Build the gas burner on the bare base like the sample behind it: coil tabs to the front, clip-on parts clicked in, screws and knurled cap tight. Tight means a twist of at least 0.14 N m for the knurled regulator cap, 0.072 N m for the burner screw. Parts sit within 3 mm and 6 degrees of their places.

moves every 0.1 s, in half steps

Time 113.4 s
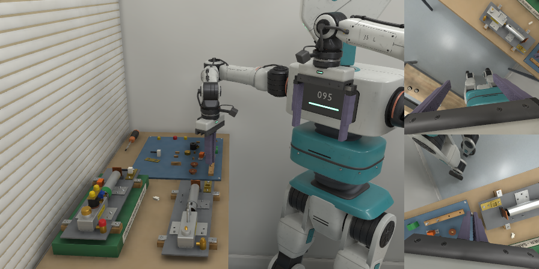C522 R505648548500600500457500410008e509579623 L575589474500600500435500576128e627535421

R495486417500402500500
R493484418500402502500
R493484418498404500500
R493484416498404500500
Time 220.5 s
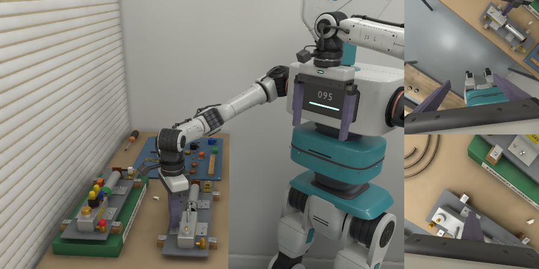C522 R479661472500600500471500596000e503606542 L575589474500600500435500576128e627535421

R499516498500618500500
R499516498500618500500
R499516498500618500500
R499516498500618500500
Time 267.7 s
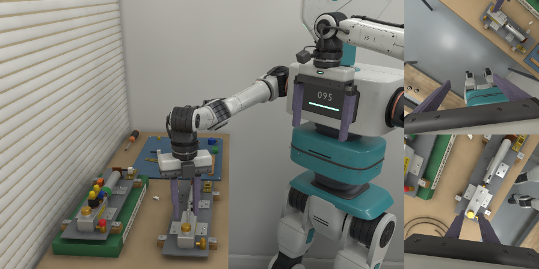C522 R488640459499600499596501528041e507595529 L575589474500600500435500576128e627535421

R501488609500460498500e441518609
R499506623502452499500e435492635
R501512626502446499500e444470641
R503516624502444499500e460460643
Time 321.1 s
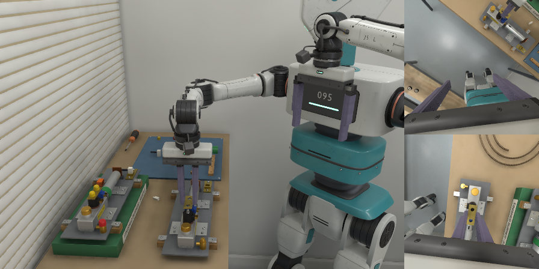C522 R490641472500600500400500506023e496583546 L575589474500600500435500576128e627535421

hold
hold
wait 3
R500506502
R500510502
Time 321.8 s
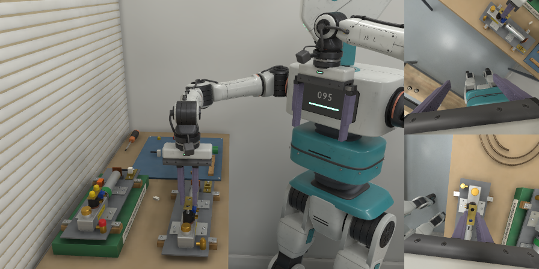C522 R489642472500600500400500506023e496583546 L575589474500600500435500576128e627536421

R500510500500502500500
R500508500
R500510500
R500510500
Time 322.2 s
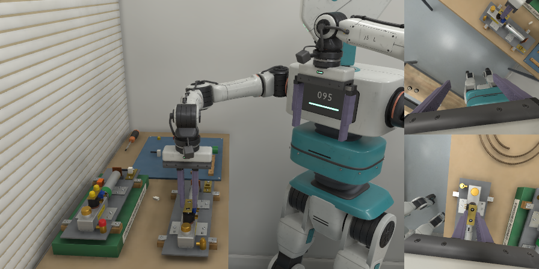C522 R489644472500600500400500506023e496584546 L575589474500600500435500576128e627536421

R500510500
R500512500
R500510500
R500506500
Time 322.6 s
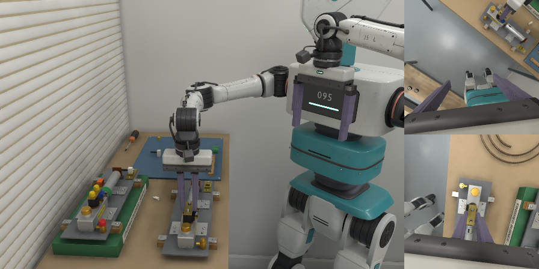C522 R489646472500600500400500506023e496586546 L575589474500600500435500576128e627536421

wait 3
R500500500500500500510
R500500500500500500508
hold
hold
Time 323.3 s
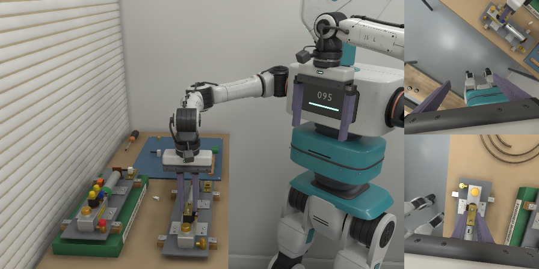C522 R489647472500600500400500506031e496586546 L575589474500600500435500576128e627536421

hold
hold
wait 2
R499480506
R495464519500498500500
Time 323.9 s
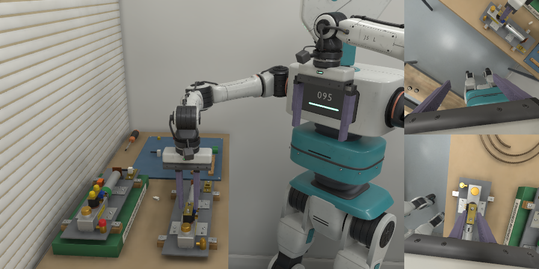C522 R489644473500600500400500506031e496585547 L575589474500600500435500576128e627536421

R487466553500494500500
R480480586500492500500
R473490611500490500500
R470498624500488500500e485496622
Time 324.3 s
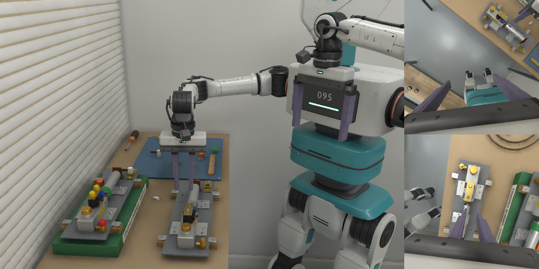C522 R484640492499600500400499499031e492584563 L575589474500600500435500576128e627536421

R469502628500486498500
R469504628500486498500
R470506626502486499500
R470508626502486499500
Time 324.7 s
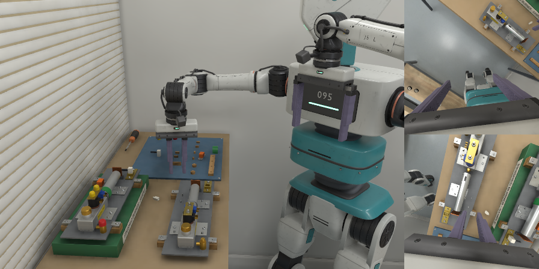C522 R478641520500600499401500489031e493584590 L575589474500600500435500576128e627535421

R470510626502486500500
R470510626502484500500
R470510626500484500500
R469510628500484498500
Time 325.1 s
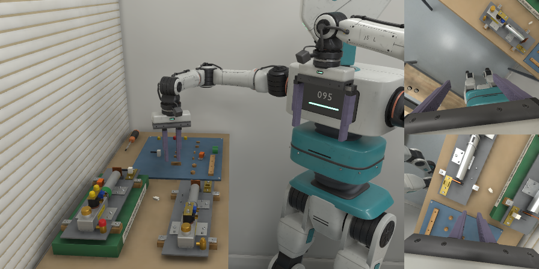C522 R471643548500600499403499477031e502582614 L575589474500600500435500576128e627535421

R469510628502484499500
R468510626502484500500
R470510626502484500500
R470510626500484500500
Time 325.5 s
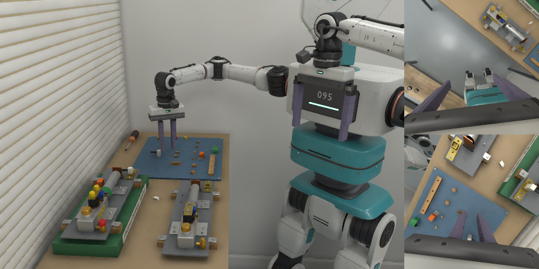C522 R464645576500600500406500466031e514578629 L575589474500600500435500576128e627535421

R470510626500484500500
R468510626502484500500e541492536
R468510626502484500500
R470512626500484500500
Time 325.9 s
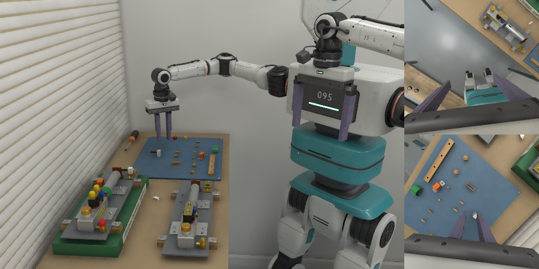C522 R457647603501600499411500455031e523576637 L575589474500600500435500576128e627536421

R469514628502484500500
R470514626501484502500
R470518624501486502500
R469520622502488500500
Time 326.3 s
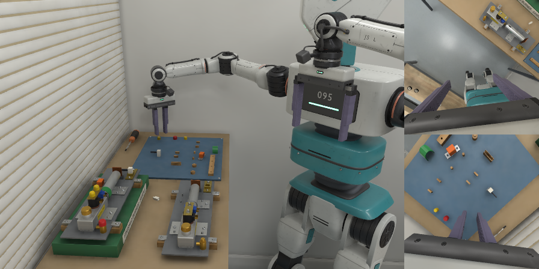C522 R451651631500600499416500446031e526575638 L575589474500600500435500576128e627535421

R472522608502488500500
R477524589501490502500
R483526564501494502500
R488526540502496500500
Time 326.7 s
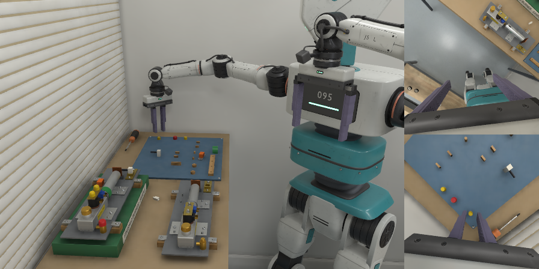C522 R447656648500600499419499441031e520577634 L575589474500600500435500576128e627535421

R493524519
R497520505
R500512500
R500506498
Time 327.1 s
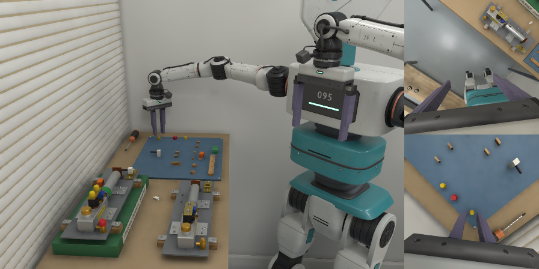C522 R446660650500600500420500440031e518578633 L575589474500600500435500576128e627535421

hold
hold
hold
R498512500500500500496
R498524500
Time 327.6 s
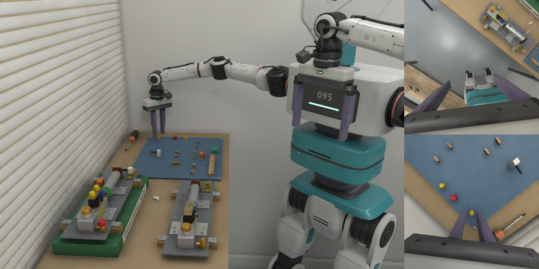C522 R446661650500600500420500441031e518578632 L575589474500600500435500576128e627535421

R498526500
R500522500
R500516500
R500510500
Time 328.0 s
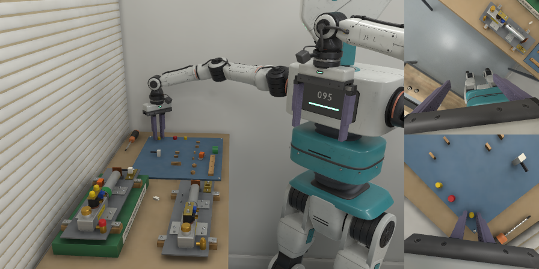C522 R446666650500600500420500440027e516580631 L575589474500600500435500576128e627535421

R500504500
hold
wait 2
R500500500500500500473
hold
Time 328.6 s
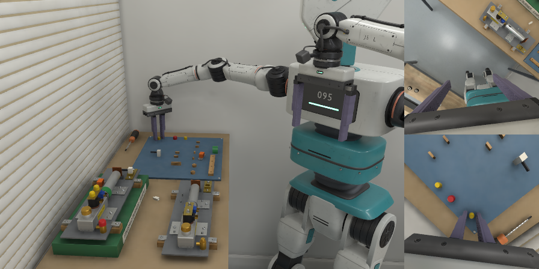C522 R446666650500600500420500440027e516580631 L575589474500600500435500576128e627535421

hold
hold
hold
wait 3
R501484486
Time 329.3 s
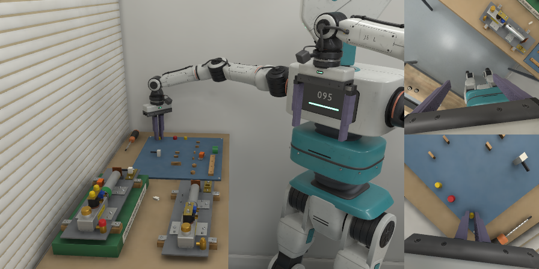C522 R446666650500600500420500440015e516580631 L575589474500600500435500576128e627535421

R506470468500502500500
R514464440500506500500
R523466413498508500500
R526468391498510500500e533490524
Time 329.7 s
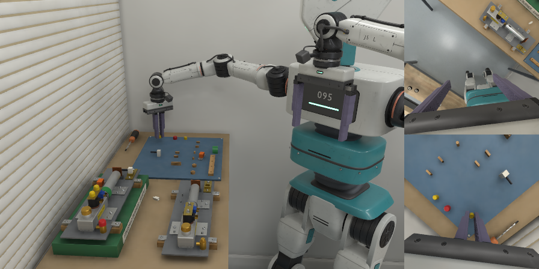C522 R449659638500600500418500443015e522576636 L575589474500600500435500576128e627535421

R529470377498512500500
R531474372499514498500
R531478370499514498500
R529480369499514498500
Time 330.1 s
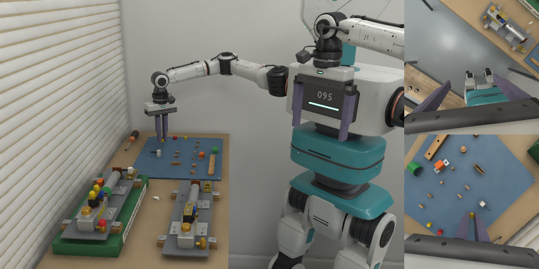C522 R455653611499600500412500452015e525575638 L575589474500600500435500576128e627535421

R531480370499514498500
R531480370498516500500
R531482370498516500500
R531482372500516500500
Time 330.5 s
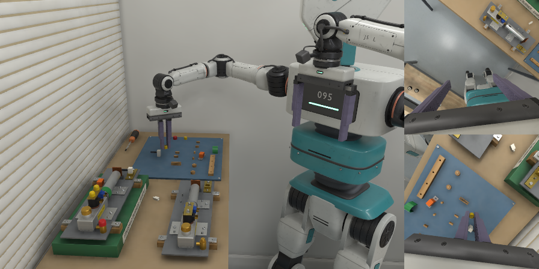C522 R462649582499600500408499462015e518577633 L575589474500600500435500576128e627535421

R531482372500516498500
R531482372499516498500
R529482371498516500500
R531482372500516500500e443512421
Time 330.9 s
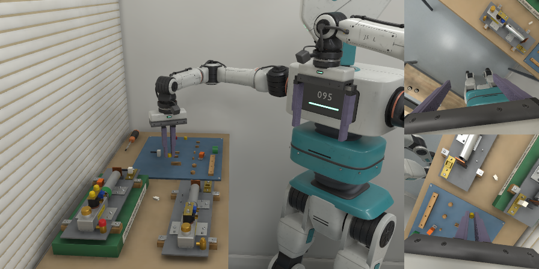C522 R468645554500600500404500473015e506582619 L575589474500600500435500576128e627535421

R531482372500516500500e445502411
R529480371498516500500e452504406
R531482372498516500500e457504395
R531484372498516500500e465506389
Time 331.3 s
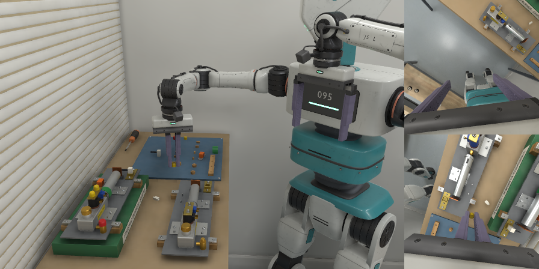C522 R475641526500600500401500485015e495582598 L575589474500600500435500576128e627535421

R529482371500516500500e474504385
R529484371500516500500e483496381
R531486372498514501500
R531488372498512501500
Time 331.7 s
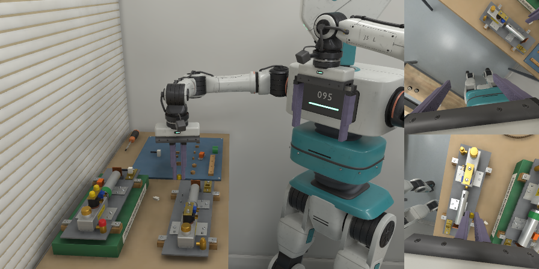C522 R482637498500600501400500496015e491582572 L575589474500600500435500576128e627535421

R530490374498512501500
R527496385498510501500
R521502404498508501500
R514510431498506500500
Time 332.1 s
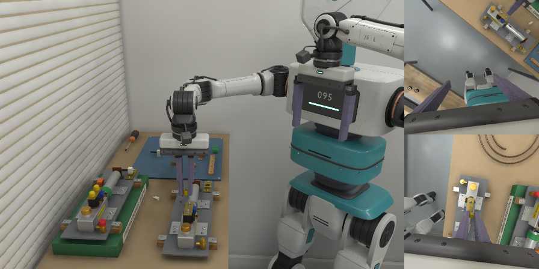C522 R488636474500600500400500504015e496581547 L575589474500600500435500576128e627535421

R509518455500504500500
R504522476
R502520492
R500512500
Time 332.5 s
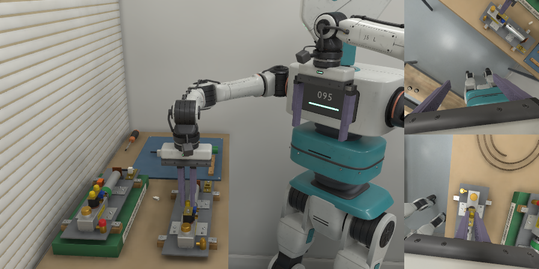C522 R489640467500600501400500506015e498583541 L575589474500600500435500576128e627535421

R500506502
hold
hold
hold
R500506500
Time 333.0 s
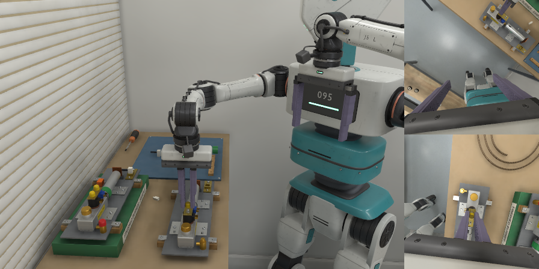C522 R489641467500600500400500506015e498583541 L575589474500600500435500576128e627535421

R500510500
R500510500
R500508500498500500500
R500510500
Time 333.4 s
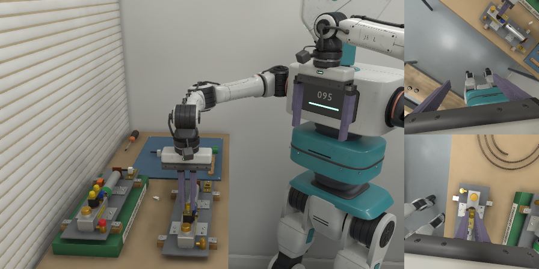C522 R489643467500600500400500506015e498584542 L575589474500600500435500576128e627535421

R500510500
R500510500
R500508500
hold
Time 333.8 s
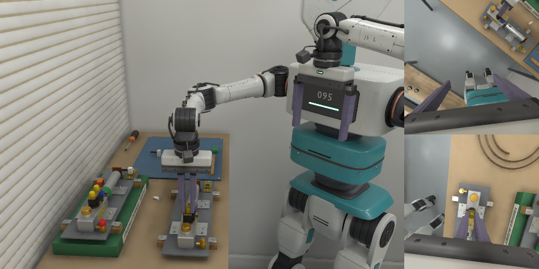C522 R489645467500600500400500506015e498585542 L575589474500600500435500576128e627535421

hold
R500508500e500498502
R500514500e499498504
R500520500
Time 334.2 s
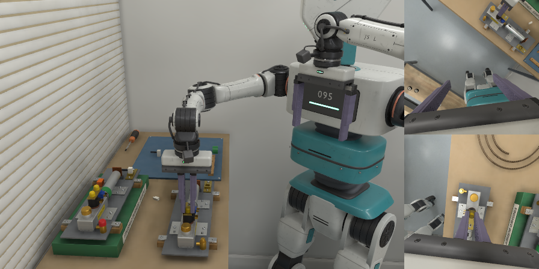C522 R489645467500600499400500506015e498584542 L575589474500600500435500576128e627535421

R500526502
R500530502
R500534502
R500534502
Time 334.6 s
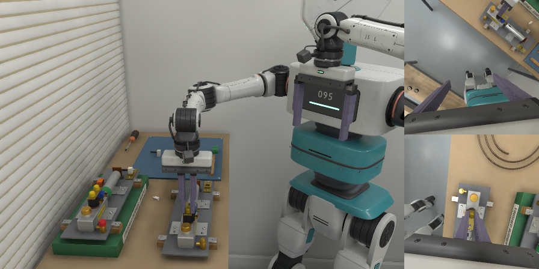C522 R489645467500600499400500506015e498585542 L576589474500600500435500576128e627535421

hold
R500522502
R500512502
R500504500
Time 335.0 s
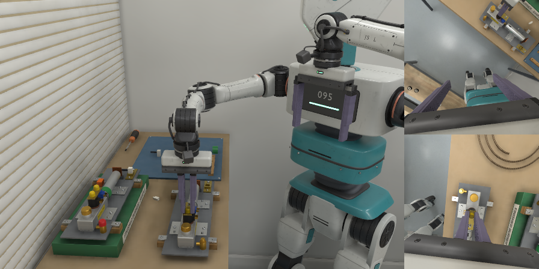C522 R489645467500600499400500506015e498585542 L575589474500600500435500576128e627535421

R500498500
hold
R500496500
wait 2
R500496500500500500512
hold
